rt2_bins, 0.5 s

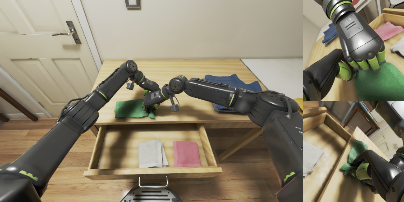R 489 4 819, 8 5 -100, 3 100 5, 3, tips 14 39 124, 19 58 124, 4 57 126, -13 52 122, -28 54 109. L 563 -5 820, -7 -4 -100, 3 100 -4, 1, tips 15 -32 124, 22 -50 125, 6 -48 124, -12 -47 122, -27 -49 110. Base. Head 0 49. Camera 100 0 1347, 66 0 -75, 0 -100 0

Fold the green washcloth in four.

0 128 130 128 128 128 128 255 128 128 128 128 128 128 128 128 128 128 127 127 128 128 128 128 127 128 128 128 128 255 128 127 128 128 128 128 128 129 128 128 128 128 128 128 128 128 128 128 128 128
